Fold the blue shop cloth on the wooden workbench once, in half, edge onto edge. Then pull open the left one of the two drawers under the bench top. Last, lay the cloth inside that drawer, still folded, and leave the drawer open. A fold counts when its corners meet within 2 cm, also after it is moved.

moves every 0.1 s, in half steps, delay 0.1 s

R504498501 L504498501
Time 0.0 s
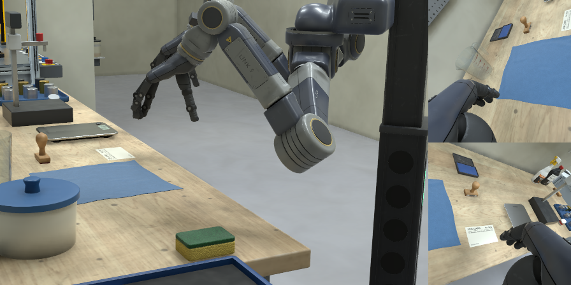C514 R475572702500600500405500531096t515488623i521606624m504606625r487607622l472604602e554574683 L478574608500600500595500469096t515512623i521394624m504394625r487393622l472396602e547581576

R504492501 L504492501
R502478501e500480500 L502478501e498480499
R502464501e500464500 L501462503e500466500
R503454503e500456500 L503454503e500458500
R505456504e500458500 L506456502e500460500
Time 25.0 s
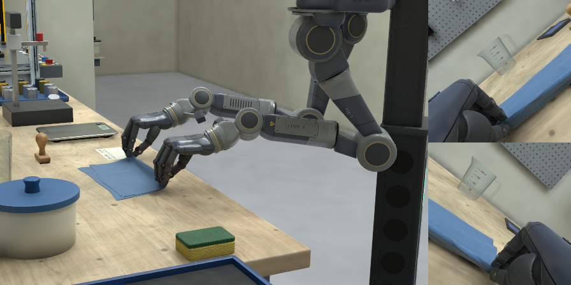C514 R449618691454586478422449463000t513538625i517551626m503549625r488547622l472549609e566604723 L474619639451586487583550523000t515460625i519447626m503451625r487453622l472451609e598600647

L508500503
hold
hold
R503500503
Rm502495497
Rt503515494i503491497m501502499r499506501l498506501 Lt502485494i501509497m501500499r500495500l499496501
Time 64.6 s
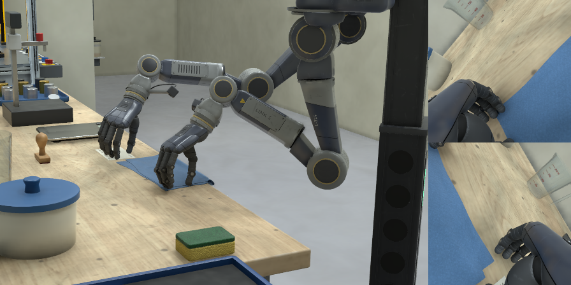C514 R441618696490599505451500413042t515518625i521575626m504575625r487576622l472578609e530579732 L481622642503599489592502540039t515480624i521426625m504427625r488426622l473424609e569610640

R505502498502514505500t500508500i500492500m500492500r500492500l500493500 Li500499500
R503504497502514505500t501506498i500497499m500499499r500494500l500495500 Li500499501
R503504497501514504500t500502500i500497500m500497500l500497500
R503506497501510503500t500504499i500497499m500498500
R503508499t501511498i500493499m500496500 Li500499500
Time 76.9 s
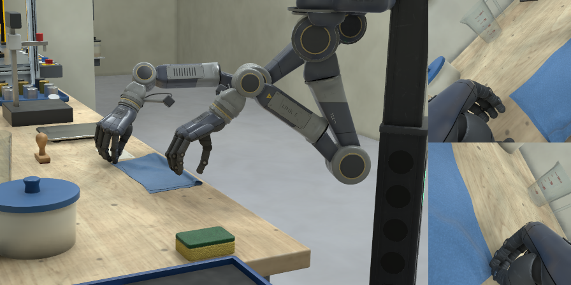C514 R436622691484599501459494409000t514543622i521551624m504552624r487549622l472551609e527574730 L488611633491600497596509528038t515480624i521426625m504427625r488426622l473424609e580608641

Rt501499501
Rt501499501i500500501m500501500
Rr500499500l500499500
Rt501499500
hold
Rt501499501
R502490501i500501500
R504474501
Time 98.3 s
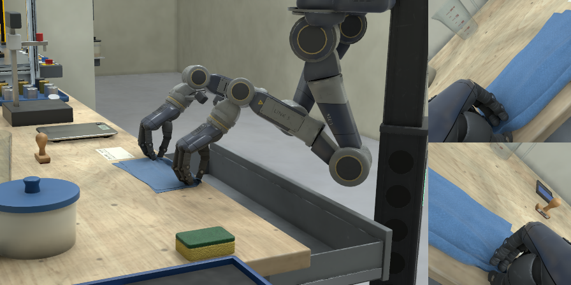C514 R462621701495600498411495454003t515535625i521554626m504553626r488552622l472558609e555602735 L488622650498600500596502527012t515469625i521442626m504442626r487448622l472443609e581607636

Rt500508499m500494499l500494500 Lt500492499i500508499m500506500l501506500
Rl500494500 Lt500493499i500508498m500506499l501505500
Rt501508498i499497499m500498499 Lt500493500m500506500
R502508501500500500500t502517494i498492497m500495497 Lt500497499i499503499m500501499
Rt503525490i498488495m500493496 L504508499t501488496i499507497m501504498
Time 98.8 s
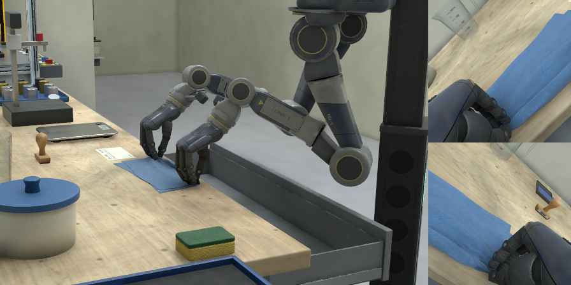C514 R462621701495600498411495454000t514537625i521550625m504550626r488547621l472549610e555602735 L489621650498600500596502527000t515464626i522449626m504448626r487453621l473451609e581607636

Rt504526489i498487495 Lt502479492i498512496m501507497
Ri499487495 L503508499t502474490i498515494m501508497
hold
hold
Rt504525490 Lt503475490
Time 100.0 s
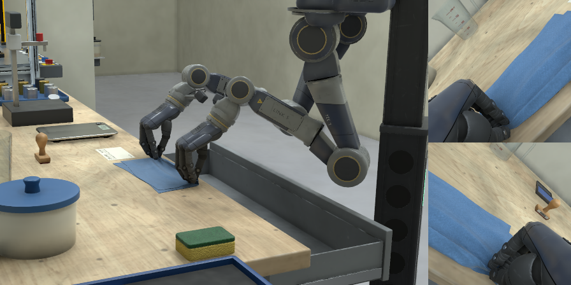C514 R462619701495600498411495454000t514539625i523549625m503550626r488547621l472549609e554601735 L488620650498600500596502527000t514462625i519449626m504450626r487453621l473451609e579608637

R497470497 L497472497
R499478497 L499478497
R500488500 L501488498
hold
hold
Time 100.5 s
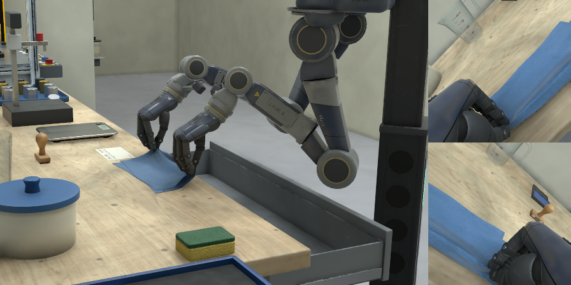C514 R461615700495600498411495454000t514539625i523549625m503550626r488547621l472549609e551600734 L487615649498600500596502527000t514462625i519449626m504450626r487453621l473451609e575609639

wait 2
R497484501 L497484501499502502500
R491466501499500502500 L491466501499504504500
R487446506497500503500 L488446504497506508500
R487434512497498503500 L488432510498508510500
R494428523496498505500 L494428523498510510500
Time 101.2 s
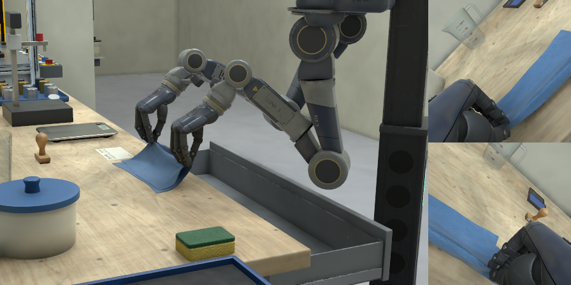C514 R458606701494600496411493454000t514539625i523549625m503550626r488547621l472549609e546596734 L484606650494600499597506524000t514462625i519449626m504450626r487453621l473451609e565611641

R502432535497498509500 L502432535498512510500
R508434543497498509500 L508434541498514510500
R512438549495498509500m502492496 L511438546498514510500
R516450557495498507500 L515450554497514508500
R520464562498496506500 L520464562498512506500
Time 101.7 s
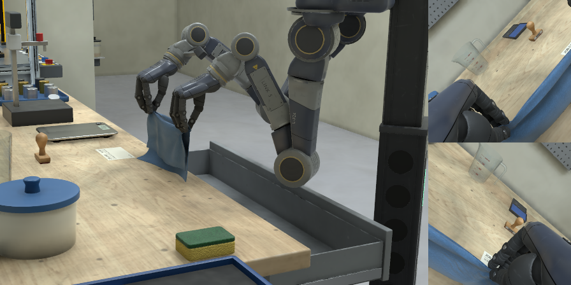C514 R459589711486599492413484453000t514539625i523549625m504550626r488547621l472549609e543594738 L484589660484599498598516512000t514462625i519449626m504450626r487453621l473451609e547610646

R523478566 L523480566501508504500
R527494567 L526494565500506500500e496496528
R529502568m500492496 L528502565e512496536
R530506570 L530506570500504500500e521498535
R529520566498498499500 L529520566500504500500e525504513
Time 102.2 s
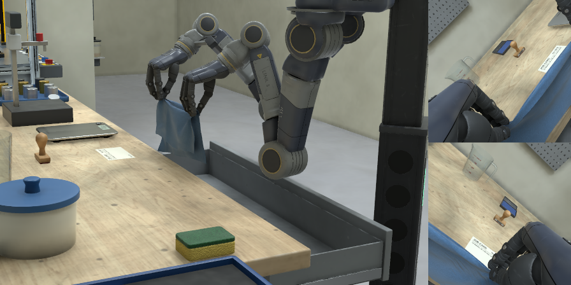C514 R465586731485598492414482451000t514539625i523549625m504550626r488547621l472549609e546596744 L491586680483598499598517505000t514462625i519449626m504450626r487453621l473451609e546609654

R526536556497498501500 L526536556501504498500
R521554537499500502500 L519554535
R515568518499500504500 L514568516501502498500
R511574506499500504500 L511576506
R509574503499500504500 L510576502501500498500
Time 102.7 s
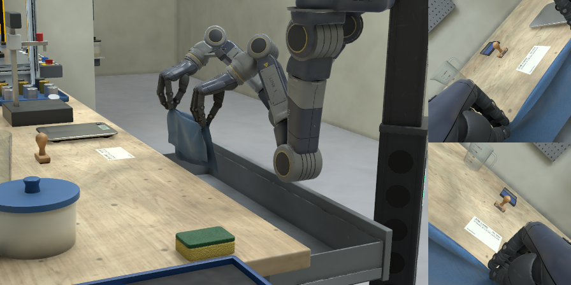C514 R470599740483598489415480451000t514539625i523549625m503550626r488547621l472549609e558603746 L495599689484599499599516503000t514462625i519449626m504450626r487453621l473451609e557611644

R508570503499500504500 L508570501501500496500
R508562503499500504500 L508562503
R508550503499500504500 L506552502
R506542502 L506542500
R504532501499500502500 L504532499
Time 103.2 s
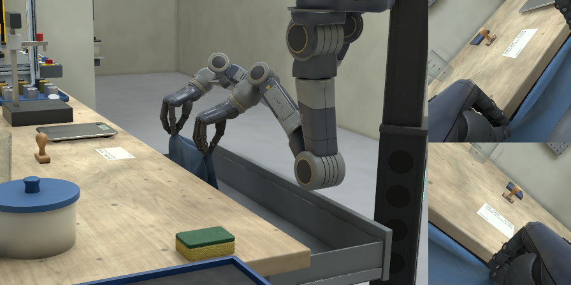C514 R471616741480597488416477452000t514539625i523549625m503550626r488547621l472549609e568608745 L497616690486599499599514503000t514462625i519449626m504450626r487453621l473451609e565610632

R504522499 L504522499501500498500
R504510501 L503512499
R502504501
hold
hold
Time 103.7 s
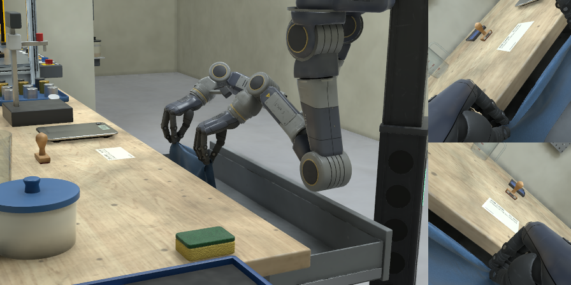C514 R472621741479597488416476452000t514539625i523549625m503550626r488547621l472549609e570608745 L497621690486599500599514503000t514462625i519449626m504450626r487453621l473451609e566610631

hold
hold
hold
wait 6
R499500497 L499506497
R493500495 L495514496
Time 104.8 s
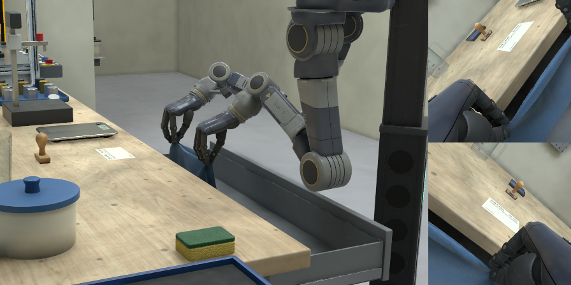C514 R472621741479597488416476452000t514539625i523549625m503550626r488547621l472549609e570608745 L497621690486599500599514503000t514462625i519449626m504450626r487453621l473451609e566610631

R490500492 L491522495
R490502492499502502500 L489526494501502498500
R491502495 L491526495
R499504497 L497526497
R509506503502500501500 L510520502501500498500
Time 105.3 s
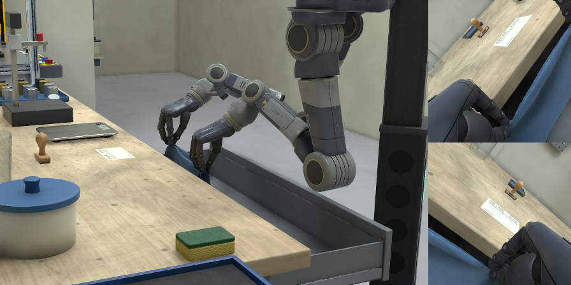C514 R469621740479597488416475452000t514539625i523549625m503550626r488547621l472549609e569608744 L495627689487599500599513502000t514462625i519449626m504450626r487453621l473451609e569609629

R521510507 L521514507
R526512511 L526514511
R527512514 L526514511498500499500
R525512513 L524512511
R520516509 L522512510501500498500
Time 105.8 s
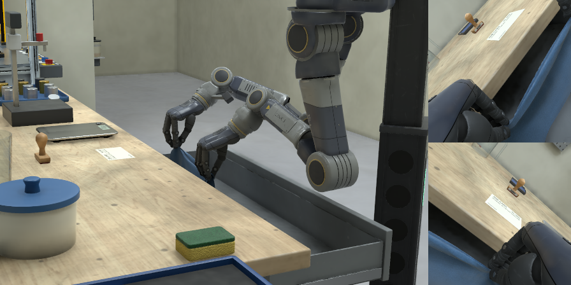C514 R475625743478597488416476452000t514539625i523549625m503550626r488547621l472549609e575609744 L500632692488599500599512502000t514462625i519449626m504450626r487453621l473451609e569609627

R509520503 L514508503
R500524500 L506504500
R495528496 L501502498
R493528495 L499502497
R493522495 L499502497
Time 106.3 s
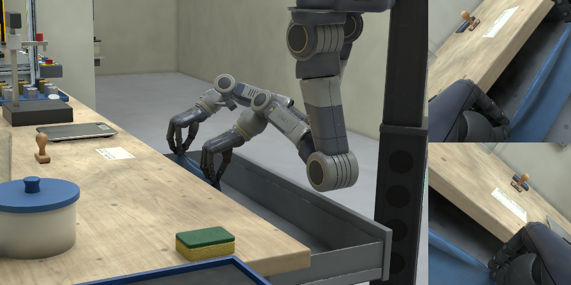C514 R475631743479597488416476452000t514539625i523549625m503550626r488547621l472549609e577610744 L502634692489599500599511502000t514462625i519449626m504450626r487453621l473451609e569608626

R497514497
R498506499
hold
hold
hold
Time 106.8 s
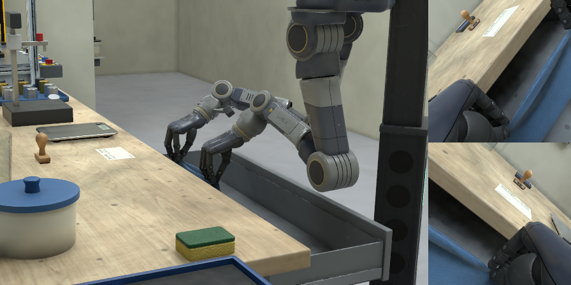C514 R474634743479597488416476452000t514539625i523549625m503550626r488547621l472549609e577610744 L501634692489599500599511502000t514462625i519449626m504450626r487453621l473451609e569608626

hold
hold
hold
hold
hold
hold
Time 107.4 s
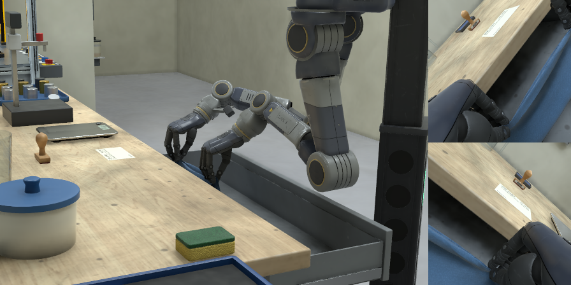C514 R474634743479597488416476452000t514539625i523549625m503550626r488547621l472549609e577610744 L501634692489599500599511502000t514462625i519449626m504450626r487453621l473451609e569608626

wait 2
R501498498497500503500 L503500497
R499500496496500505500
R500504494497500508500 L504500495498500499500
R502506494497500508500 L506504496
R511512500500500500500 L515514499
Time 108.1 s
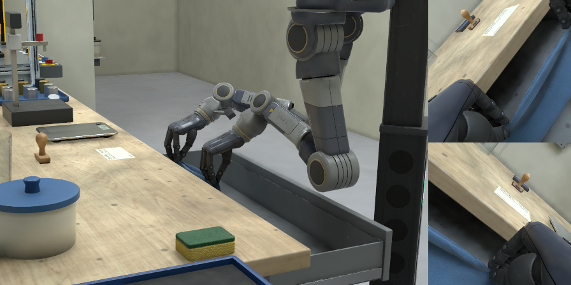C514 R474635741474596486417471453000t514539625i523549625m503550626r488547621l472549609e579610743 L502634692490599499599510502000t514462625i519449626m504450626r487453621l473451609e570608626

R519518505503500492500 L524522504501500498500
R525520507506500489500 L529524508499500496500
R526520509506500489500 L529524513500500494500
R526522511507500488500 L528524512501500492500
R526524511510500484500 L526524511500500489500
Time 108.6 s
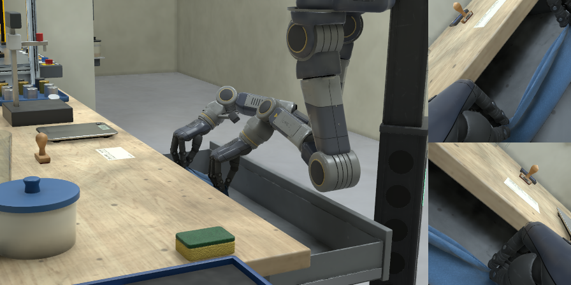C514 R480641744483598490415481452000t514539625i523549625m503550626r488547621l472549609e581611743 L509641694494600500600506503000t514462625i519449626m504450626r487453621l473451609e570608624

R524524511510500484500 L526524511500500489500
R524524511508500484500 L526526511500500489500
R524526511508500484500 L524528511500500489500
R524526511509500486500 L524526511500500489500
R524526511509500486500 L524526511502500490500
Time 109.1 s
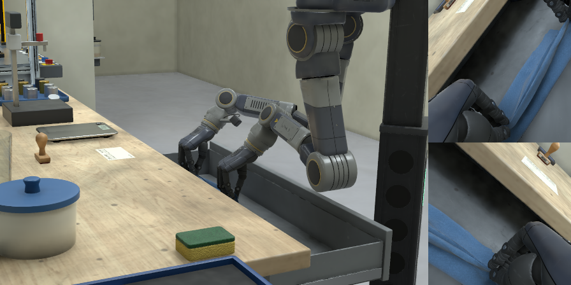C514 R487648747498600499413497451000t514539625i523549625m503550626r488547621l472549609e582611743 L515648698504600499600496503000t514462625i519449626m504450626r487453621l473451609e568609626

R524526511507500486500 L524528511501500492500
R522528510507500486500 L522528510501500492500
R521528507507500486500 L523526508500500489500
R517522506506500489500 L519522507501500492500
R511514504505500493500 L513516505500500494500
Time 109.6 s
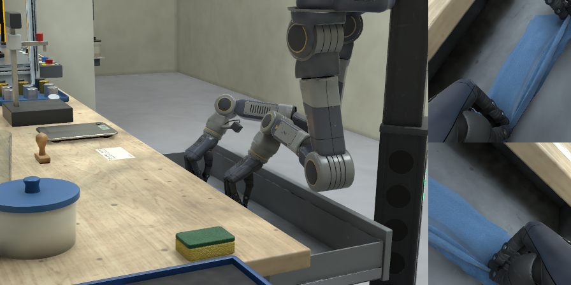C514 R493656750510599505413512451000t514539625i523549625m503550626r488547621l472549609e582611743 L521656701513599500599487503000t514462625i519449626m504450626r487453621l473451609e567609627

R508508503 L508508501
hold
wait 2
Rt503521492i497491496m501495497r499503501l499502500 Lt503479491i501512495m500504497r500498501l499498500
Rt502506497i499504500m501506499r499512502l498509501 Lt502494496i502496500m499493499r499488502l498489501
Rt501489500i500517502m501514500r499521501l499521501 Lt501511499i501485500m500486500r498476502l498476501
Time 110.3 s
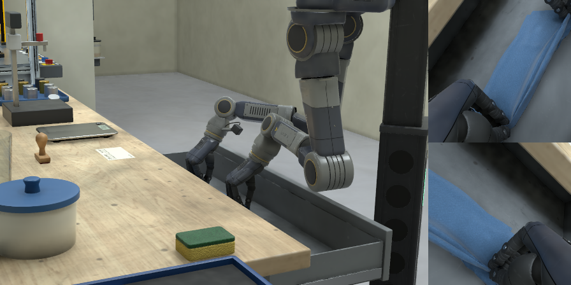C514 R493657750512599506414513452000t514539625i522549625m504551626r487548622l472550609e582611743 L522657701514599500599486503000t515462625i521448626m504450625r487452622l472450609e567609627

Rt502482500i500519501m500518500r499522500l500523500 Lt500518500i499481500m500482500r500482500l501480500
R501498498t501480500i499522498m500514499r501516499l502516499 Lt499521501i499483499m500486500r501484499l501486499
Rt500489500i499513498m500511500r501508499l501508499 Lt499511500m500490500r501493499l502493499
Ri500506499l501503499 Lt500503500
hold
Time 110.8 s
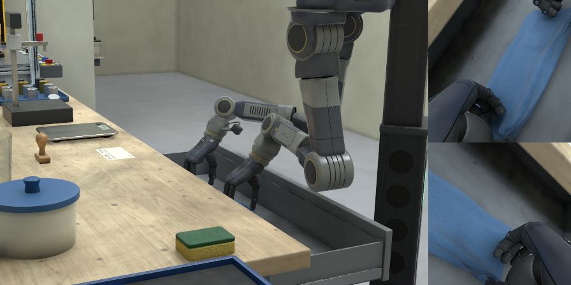C514 R493657750512599506414513452036t515521624i521573625m504571625r488573622l472574610e582611743 L522657701514599500599486503036t515479624i521428625m504429625r487427622l472426610e567609627

Rm500501500
hold
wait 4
R498490506 L505492493
R493476519 L509478482
R482456521 L505458470501500503500
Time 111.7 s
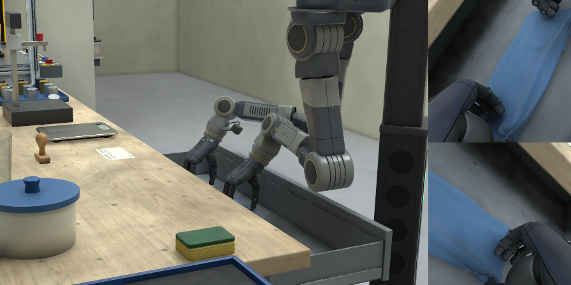C514 R493655751512599506414513451037t515521624i521572625m504573625r488573621l473575609e580610744 L523655700514599500599486503036t515479624i521427625m504428625r487427622l473425610e568608626

R469438514499500504500 L490438462500498506500
R461428503497502508500 L474428461499496508500
R455426488497504509500 L456426467500496511500
R455426477495504509500 L449428471500496511500
R456428476495504509500e456486497 L446428472500496513500
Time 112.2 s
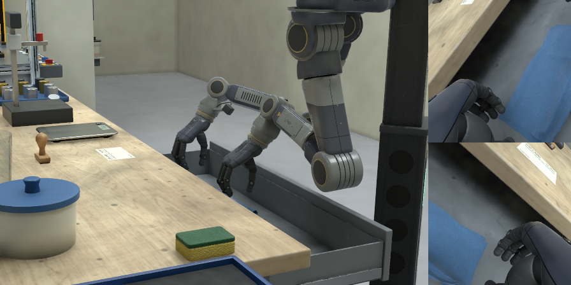C514 R483638752506600504412507453037t515521624i521572625m504573625r488573621l473575609e570608745 L516638691507600501600493505036t515479624i521427625m504428625r487427622l473425610e571608624

R461436479497504509500e462488495 L454438475498496510500
R469450485497502508500 L464452481499498508500
R483468489498502506500 L479470488
L491486495
L500496500499500502500
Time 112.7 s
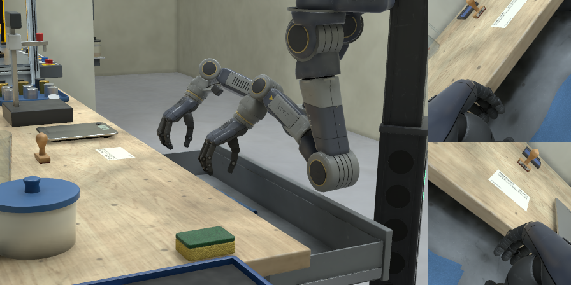C514 R474625748500600501411500455037t515521624i521572625m504573625r488573621l473575609e563606745 L505625685500600500600500507036t515479624i521427625m504428625r487427622l473425610e570609628

R502500501
hold
hold
hold
hold
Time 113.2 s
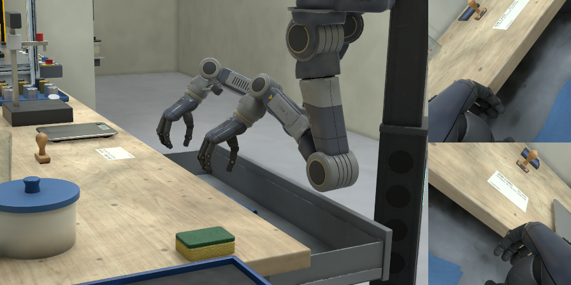C514 R474625748500600501411500455037t515521624i521572625m504573625r488573621l473575609e563606745 L505625685500600500600500507036t515479624i521427625m504428625r487427622l473425610e570609628

hold
hold
hold
hold
hold
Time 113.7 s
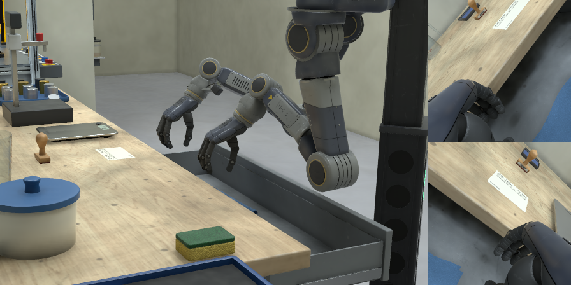C514 R474625748500600501411500455037t515521624i521572625m504573625r488573621l473575609e563606745 L505625686500600500600500507036t515479624i521427625m504428625r487427622l473425610e570609628

done
